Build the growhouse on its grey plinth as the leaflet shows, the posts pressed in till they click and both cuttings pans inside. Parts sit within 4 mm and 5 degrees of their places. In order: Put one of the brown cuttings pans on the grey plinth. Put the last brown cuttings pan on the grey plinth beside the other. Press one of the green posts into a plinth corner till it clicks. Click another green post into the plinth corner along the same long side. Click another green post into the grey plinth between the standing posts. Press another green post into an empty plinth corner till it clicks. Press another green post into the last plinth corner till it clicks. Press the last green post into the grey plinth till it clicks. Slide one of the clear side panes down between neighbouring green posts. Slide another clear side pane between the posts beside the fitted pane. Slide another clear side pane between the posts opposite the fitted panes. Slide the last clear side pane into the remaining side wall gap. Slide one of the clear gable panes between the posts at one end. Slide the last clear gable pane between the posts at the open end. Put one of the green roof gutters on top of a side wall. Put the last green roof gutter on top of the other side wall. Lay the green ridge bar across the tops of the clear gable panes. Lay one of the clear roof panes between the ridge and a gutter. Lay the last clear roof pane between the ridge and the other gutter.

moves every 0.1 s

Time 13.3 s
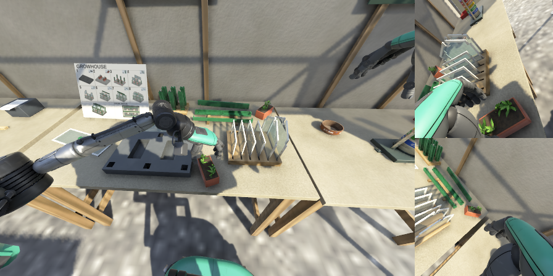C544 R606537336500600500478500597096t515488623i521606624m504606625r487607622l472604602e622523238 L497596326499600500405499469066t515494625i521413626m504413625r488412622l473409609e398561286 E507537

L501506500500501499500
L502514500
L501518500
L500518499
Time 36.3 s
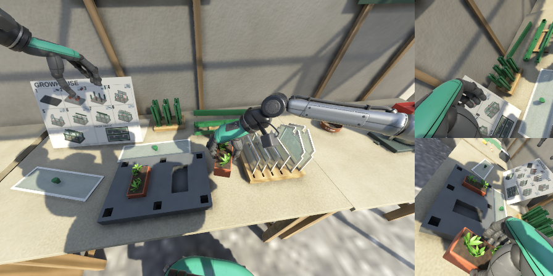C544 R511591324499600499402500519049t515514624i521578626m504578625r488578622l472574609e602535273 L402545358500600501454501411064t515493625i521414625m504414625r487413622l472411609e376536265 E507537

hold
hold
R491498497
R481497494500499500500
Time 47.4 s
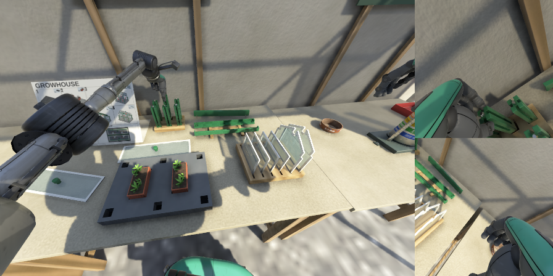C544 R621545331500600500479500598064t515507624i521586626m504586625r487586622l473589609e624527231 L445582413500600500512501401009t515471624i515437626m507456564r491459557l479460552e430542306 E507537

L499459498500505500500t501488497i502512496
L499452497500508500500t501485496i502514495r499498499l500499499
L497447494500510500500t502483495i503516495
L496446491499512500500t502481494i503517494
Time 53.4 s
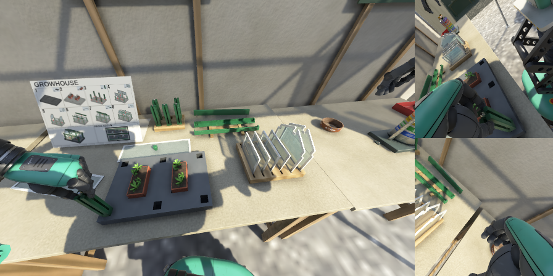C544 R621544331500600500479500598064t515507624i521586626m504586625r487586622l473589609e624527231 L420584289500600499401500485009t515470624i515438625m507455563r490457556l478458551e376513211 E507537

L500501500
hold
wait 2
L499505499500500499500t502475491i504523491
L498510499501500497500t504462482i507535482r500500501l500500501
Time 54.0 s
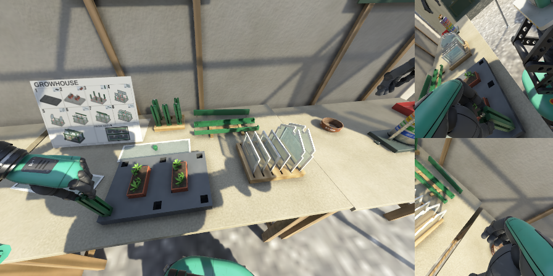C544 R621544331500600500479500598064t515507624i521586626m504586625r487586622l473589609e624527231 L419586289501600500401501485008t515470624i515438625m507455563r490457556l478458551e376513211 E507537

L498513499501500497500t505457477i509540477
L499514500501501498500t506457477i509541476r500499500
L500515500i509542475l501500500
L500518499r500500499
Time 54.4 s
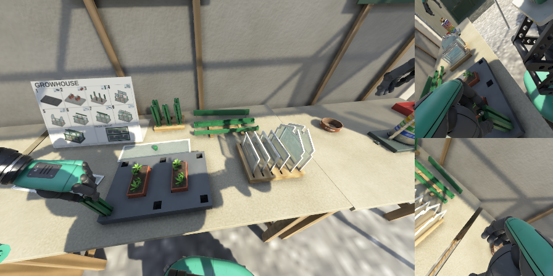C544 R621544331500600500479500598064t515507624i521586626m504586625r487586622l473589609e624527231 L419589289504600502401504486006t515467623i515437625m507455563r490457556l478458552e375514213 E507537

L499517500499500500500
L500517500
hold
hold
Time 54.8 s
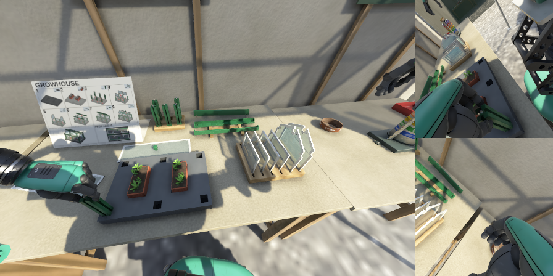C544 R621545331500600500479500598064t515507624i521586626m504586625r487586622l473589609e624527231 L419590289504600501401504486006t514467623i515436625m507455563r490457556l478458551e375514213 E507537

L501510500
L501505500
L501500500
L501496500
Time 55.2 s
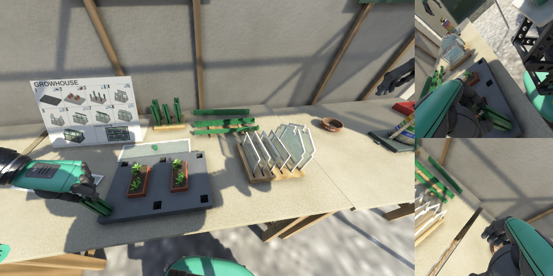C544 R621544331500600500479500598064t515507624i521586626m504586625r487586622l473589609e624527231 L419589288504600501401504486006t515467623i515436625m507455563r490457556l478458551e375514212 E507537

L501496500
hold
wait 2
Lt504468486i506535484
Lt501489497i502513497
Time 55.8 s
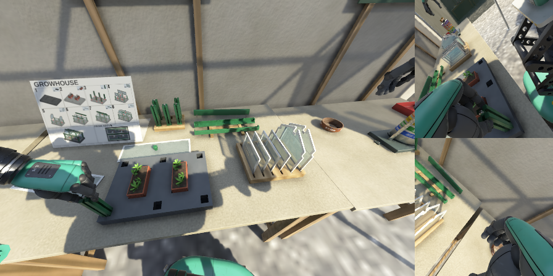C544 R621544331500600500479500598064t515507624i521586626m504586625r487586622l473589609e625527231 L419589288504600500401504486007t515468624i516437625m507455563r490457556l478458551e375514211 E507537

Lt500501500i500499500
hold
Lt500500499i500498499
Lt500500499i500498499
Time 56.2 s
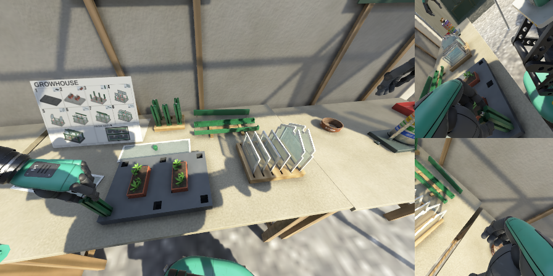C544 R621544331500600500479500598064t515507624i521586626m504586625r487586622l473589609e624527231 L419588289504600501401504486011t515471624i516434625m507455563r490457556l478458551e375514212 E507537

Lt500506500i500494500m500501502r500501501l500501501
Lt500508500m500501505r500502504l500502504
L500499500t500506501i499497501m500502507l500501503
L500491500t500502500i499501500m500501507r500501506l501502503
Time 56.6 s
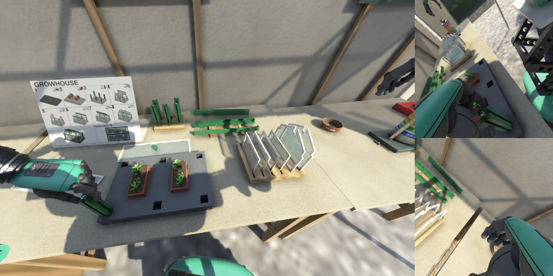C544 R621544331500600500479500598064t515507624i521586626m504586625r487586622l473589609e624527231 L419587288504600500401504486020t514478624i515428626m507457569r490459560l478460554e375514211 E507537

L500483502i500501500m499500506r500501505l501501504
L502478509500498500500m499500502r500500504
L504476520500495500500t500500501m500500502r500500502l500499503
L507477534500490500500r500500502l500500502
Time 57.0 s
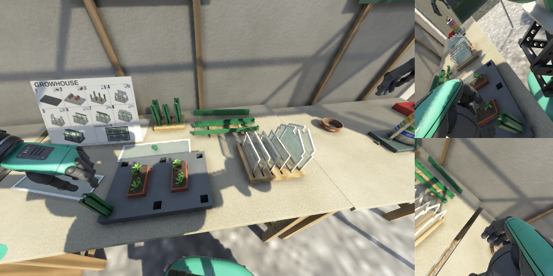C544 R621544331500600500479500598064t515507624i521586626m504586625r487586622l473589609e624527231 L420578295504600501402504481019t514477624i515429626m506457573r490460565l478461559e375514213 E507537

L509480545500485500500
L510483549500483500500
L509485548500482501500
L509486545500481501500
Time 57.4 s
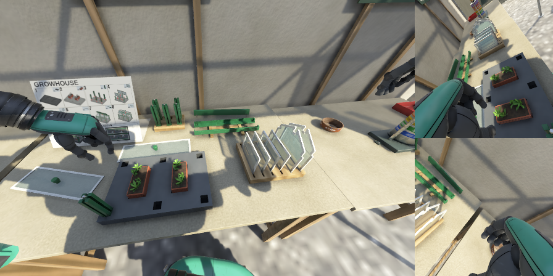C544 R621544331500600500479500598064t515507624i521586626m504586625r487586622l473589609e624527231 L425571314503600501410503457019t514477625i515429626m507457574r490460566l478461560e371518226 E507537

L508488544501481501500
L507490543501481500500
L506492542501481500500
L505495541501481501500
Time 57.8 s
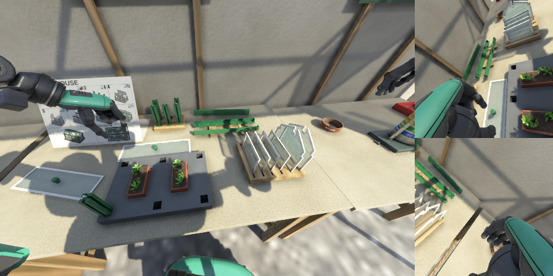C544 R621544331500600500479500598064t515507624i521586626m504586625r487586622l473589609e624527231 L428566333503600501425503434019t514477625i515429626m507457574r490460566l478461560e370525241 E507537

L505497541501481501500
L506499541500481501500
L506500541500481501500
L507502540501481501500
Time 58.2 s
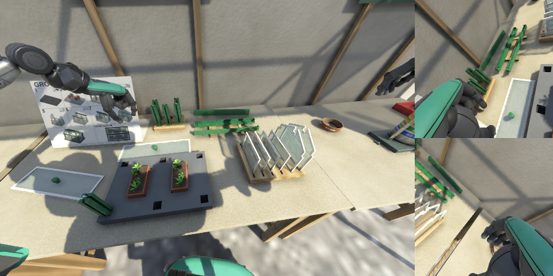C544 R621544331500600500479500598064t515507624i521586626m504586625r487586622l473589609e624527231 L430566350502600501446502416019t514477625i515429626m507457574r490460566l478461560e373539258 E507537

L508504540501481501500
L509506541500481502500
L510508541500481502500
L511509542500481501500
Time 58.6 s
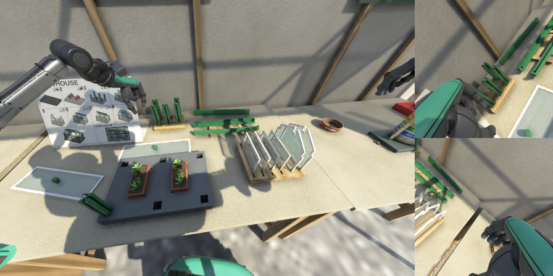C544 R621544331500600500479500598064t515507624i521586626m504586625r487586622l473589609e624527231 L435569367501600501471501404019t514477625i515429626m507457574r490460566l478461560e383548274 E507537

L512510543500481501500
L515511545500481502500
L516512546501482502500
L517513547501483501500e541498533
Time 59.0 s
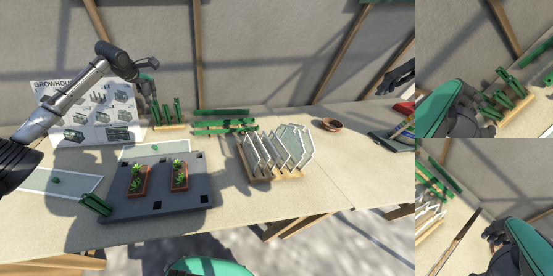C544 R621544331500600500479500598064t515507624i521586626m504586625r487586622l473589609e624527231 L441573386501600500497500400019t514477625i515429626m507457574r490460566l478461560e398552289 E507537

L516513544501485501500e542494530
L513511534501489501500
L509510523501493501500
L504506512
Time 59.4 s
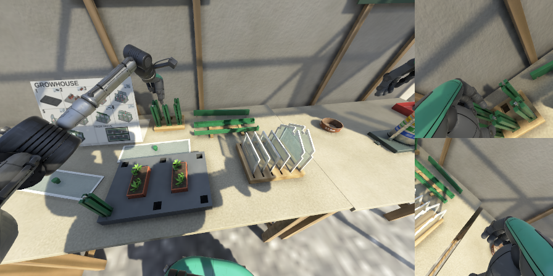C544 R621545331500600500479500598064t515507624i521586626m504586625r487586622l473589609e624527231 L446578399501600499512499401019t514477625i515429626m507457574r490460566l478461560e413550299 E507537

hold
hold
L499500499500500501500
hold
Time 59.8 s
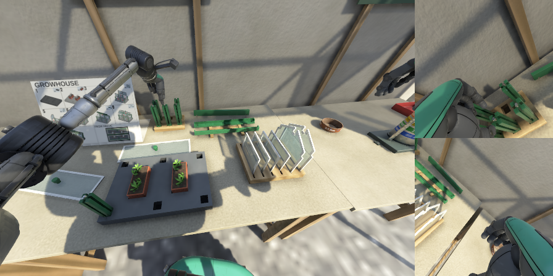C544 R621545331500600500479500598064t515507624i521586626m504586625r487586622l473589609e624527231 L446578399500600500512500401019t514477625i515429626m507457574r490460566l478461560e414550300 E507537

hold
L500506500
L500513499
L500518499
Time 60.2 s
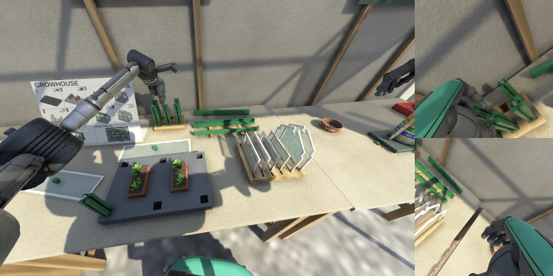C544 R621545331500600500479500598064t515507624i521586626m504586625r487586622l473589609e624527231 L446582399499600500512500401019t514477625i515429626m507457574r490460566l478461560e414551299 E507537

L500518499
L500517500
L500515500
hold
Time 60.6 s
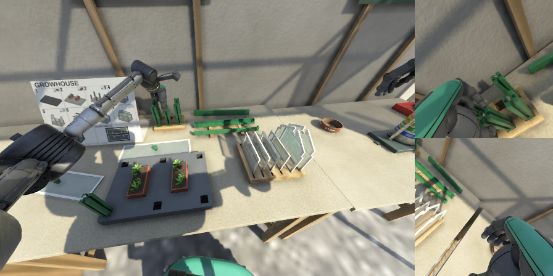C544 R621545331500600500479500598064t515507624i521586626m504586625r487586622l473589609e624527231 L446589399499600500512500401019t514477625i515429626m507457574r490460566l478461560e414554298 E507537

L500502499
hold
L500500500t501493500i500505500
hold
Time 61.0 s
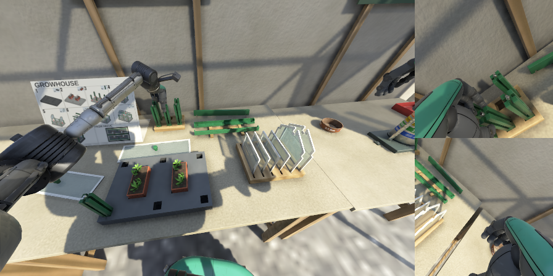C544 R621545331500600500479500598064t515507624i521586626m504586625r487586622l473589609e624527231 L446589399499600500512500401015t515474625i515432626m507457574r490460566l478461560e414555298 E507537

Lt500493500i499505500
Lt500494500i500506500
Lt500497500i500506500
Lt500493498i501508498r500500499
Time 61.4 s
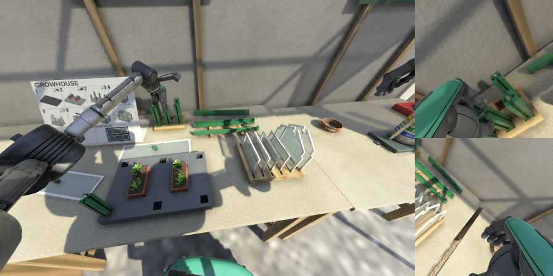C544 R621545331500600500479500598064t515507624i521586626m504586625r487586622l473589609e624527231 L446589399499600500512500401009t515471625i515435626m507457574r490460566l478461560e414555298 E507537

Lt501485495i502514495m500500497r500500497l501499498
Lt502478492i503519493
Lm500500497r500500497l501499497
Lt502478493i503520493m500500497r500500497
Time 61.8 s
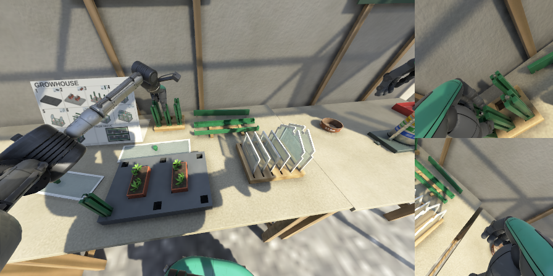C544 R621545331500600500479500598064t515507624i521586626m504586625r487586622l473589609e624527231 L446589399499600500512500401007t515468624i515436625m507457571r490460563l479460557e414555298 E507537

Lt502479493m500500497l500500498
Lm500500497r500500497l500500498
hold
L500495500m500500497r500499497l500499498
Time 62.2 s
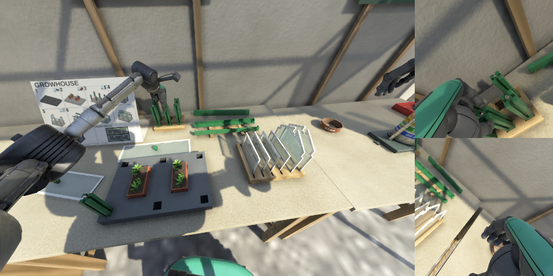C544 R621545331500600500479500598064t515507624i521586626m504586625r487586622l473589609e624527231 L446589399499600500512500401007t515469625i515436625m507457567r490460560l479460554e414555298 E507537

L500487499
L500479498m500500497r500499498l500499498
L501473497
L505472487500503500500
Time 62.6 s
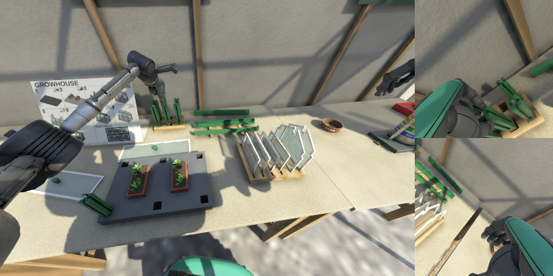C544 R621545331500600500479500598064t515507624i521586626m504586625r487586622l473589609e624527231 L447580398500600500511500401007t515469625i515436625m507457564r490459557l478459552e413552299 E507537

L510475472500508500500m500499499r500499499l500499498e479496490
L513477460500513500500
L515478454500516500500
L516479453499517500500m500499499r499499499
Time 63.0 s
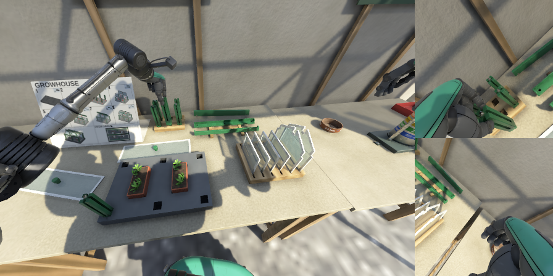C544 R621545331500600500479500598064t515507624i521586626m504586625r487586622l473589609e624527231 L453570381499600501492501400007t515469625i515436625m507456563r490458556l478458551e403552294 E507537

L517480454499518500500
L517482456499519500500
L517484457498519500500
L517485458498518500500
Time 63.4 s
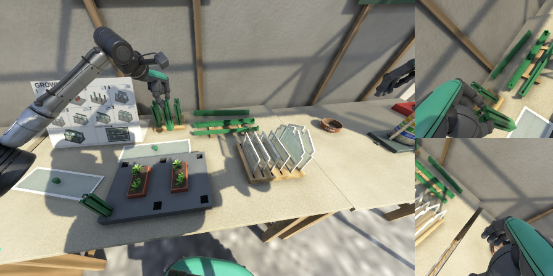C544 R621545331500600500479500598064t515507624i521586626m504586625r487586622l473589609e624527231 L459563363499600501466501406008t515469625i515436625m507455562r490457556l478458550e396551288 E507537

L518487459499518499500
L519489461499519499500
L519491462499519500500e492496494
L520492462499519500500
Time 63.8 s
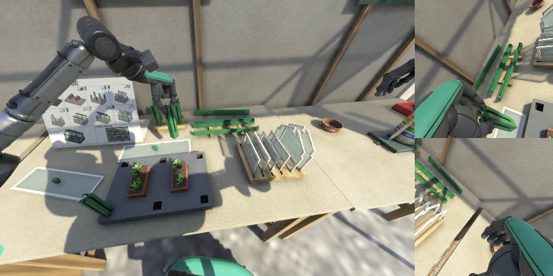C544 R621545331500600500479500598064t515507624i521586626m504586625r487586622l473589609e624527231 L467558346499600501442500418008t515469625i515436625m507455562r490457556l478458550e392550284 E507537

L521494462499519500500
L521496462499519500500
L522498462499519499500
L523500461499518499500
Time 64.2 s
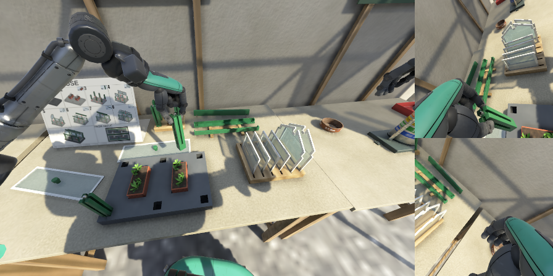C544 R621545331500600500479500598064t515507624i521586626m504586625r487586622l473589609e624527231 L476557330500600501422500437008t515469625i515436625m507455562r490457556l478458550e391550283 E507537

L523501461499518500500
L524503460499519500500
L525505459499519499500
L524510459499518499500
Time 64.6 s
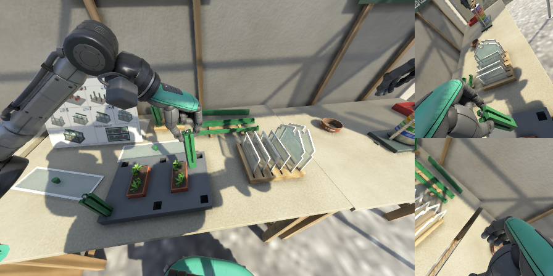C544 R621545331500600500479500598064t515507624i521586626m504586625r487586622l473589609e624527231 L486559313500600501408500460008t515469625i515436625m507455562r490457556l478458550e393553285 E507537

L523517459500518500500
L520527464500517500500
L515536472499515499500
L509536482499512499500
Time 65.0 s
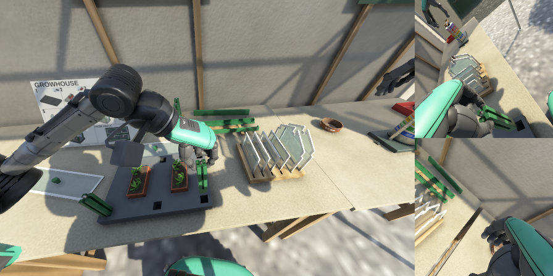C544 R621545331500600500479500598064t515507624i521586626m504586625r487586622l473589609e624527231 L494571299500600500401500483008t515469625i515436625m507455562r490457556l478458550e395559284 E507537

L504528492500508500500
L501517497500504500500
L500508499
hold
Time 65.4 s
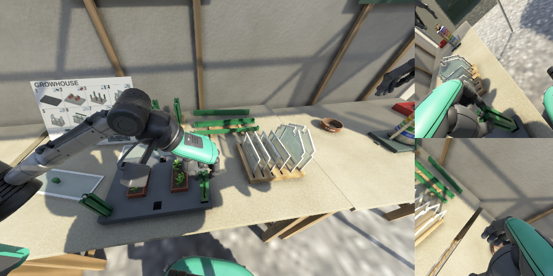C544 R621545331500600500479500598064t515507624i521586626m504586625r487586622l473589609e624527231 L495578297501600500401501488008t515469625i515436625m507455562r490457556l478458550e394563281 E507537

hold
hold
L499501500501502499500
L498504500502503499500
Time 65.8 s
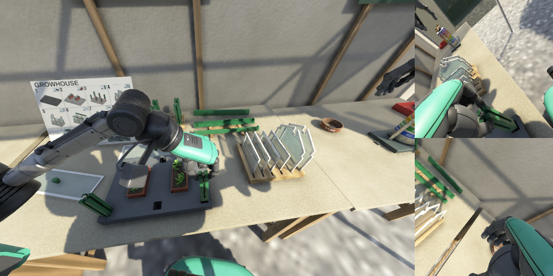C544 R621545331500600500479500598064t515507624i521586626m504586625r487586622l473589609e624527231 L494579297501600501400502490008t515469625i515436625m507455562r490457556l478458550e394563281 E507537

L498508499501502499500
L499510499
L500511500
L500510500
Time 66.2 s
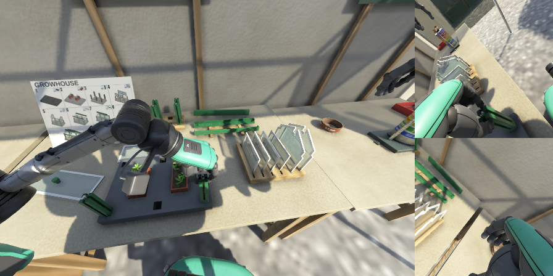C544 R621545331500600500479500598064t515507624i521586626m504586625r487586622l473589609e624527231 L494583297502600502400502491008t515469625i515436625m507455562r490457556l478458550e392564278 E507537

L500506500
hold
hold
hold
L498505499500500499500t504468486i506531486m500500501r500500501l501501501
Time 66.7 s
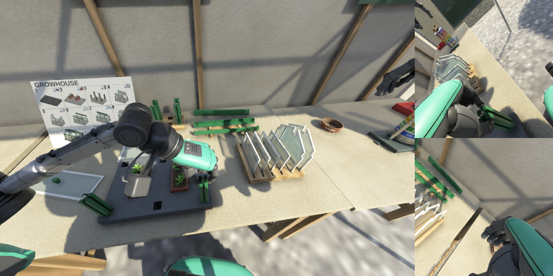C544 R621545331500600500479500598064t515507624i521586626m504586625r487586622l473589609e624527231 L494584297502600502400502491008t515469625i515436625m507455562r490457556l478458550e392564278 E507537

L497510499501500497500t506457477i509541477
L498514499501500497500t506457476i509541476
L498515499500500498500t506457476i509542475r500500499
L499516500t506458477l500499500
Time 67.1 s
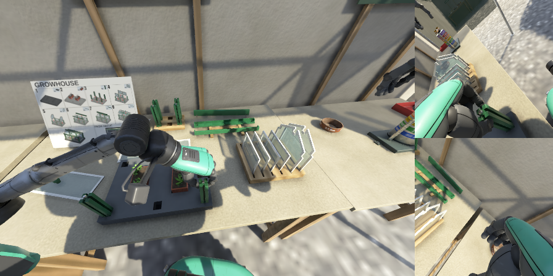C544 R621545331500600500479500598064t515507624i521586626m504586625r487586622l473589609e624527231 L494589297506600503401506491005t515465623i515435625m507455563r490457557l478459551e389565274 E507537

L499520500t505461478m500500499
L499519500t506460478r500499499
L500518500
hold
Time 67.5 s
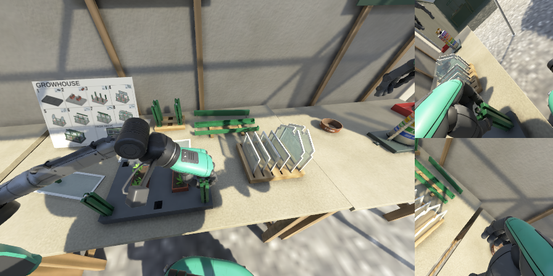C544 R621545331500600500479500598064t515507624i521586626m504586625r487586622l473589609e625527231 L494590298507600504401508491004t515463623i515433625m507455562r490457556l478458551e388565273 E507537

L501500502500500500500
R501501502
hold
L501502501i509544477
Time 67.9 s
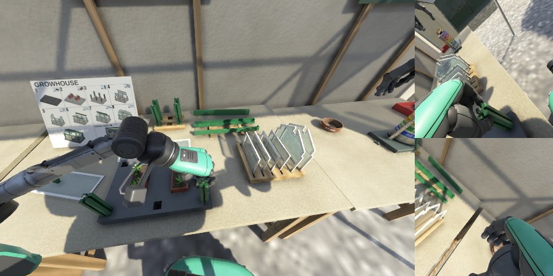C544 R621545331500600500479500598064t515507624i521586626m504586625r487586622l473589609e624527231 L493589297508600504401508491005t516464623i515434625m507455562r490457556l478458551e388564272 E507537

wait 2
L501501501
L500500501
L500500501
L500499500
hold
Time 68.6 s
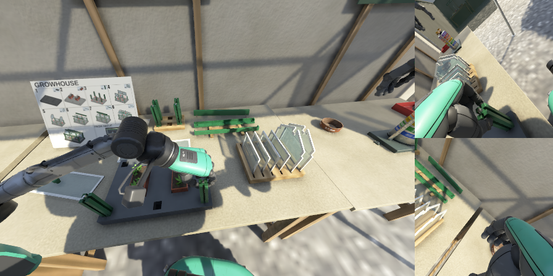C544 R621545331500600500479500598064t515507624i521586626m504586625r487586622l473589609e624527231 L493589297507600504401508491005t515464623i515433625m507455562r490457556l478458551e387564272 E507537

L500498501
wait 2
Lt503475489i505530489
Lt501495499i501505499
Lt499500500i498499500
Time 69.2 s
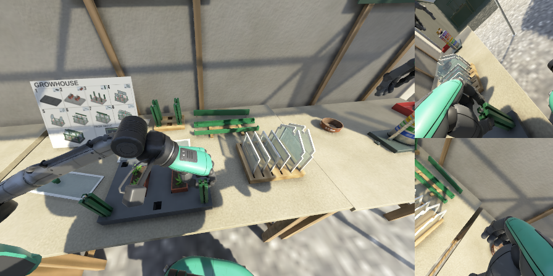C544 R621545331500600500479500598064t515507624i521586626m504586625r487586622l473589609e624527230 L493589298507600504401508491007t517466624i517432626m507455562r490457556l478458551e387564272 E507537

Lt498500499i497498499
Lt499501499i499498499
Li500498499
Lt499508500i499495500m500501503r500502502l500501502
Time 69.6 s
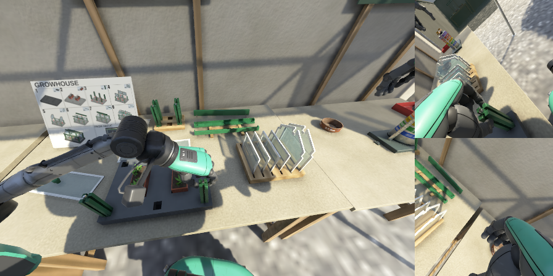C544 R621545331500600500479500598064t515507624i521586626m504586625r487586622l473589609e624527231 L493588297507600504401508491010t516467623i515429625m507455562r490457556l478458551e388564272 E507537

Lt499510501i500496501m500502507r500503504l500501503
L500497499i500498501m499502508r500502507l501502505
L500489499t500504501i500502500m499501507l501501503
L499482503500499500500i500504500m499499505r500500503l500500502
